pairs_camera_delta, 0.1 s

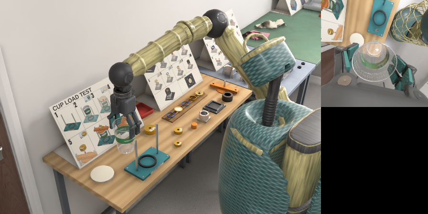R -135 82 1432, 0 84 54, 79 33 -52, 88. Camera 1139, -1 -83 -55

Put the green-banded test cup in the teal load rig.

position x=+22 y=-45 z=+13 rotation rx=+0.1 ry=+0.3 rz=-0.2 grip=-2
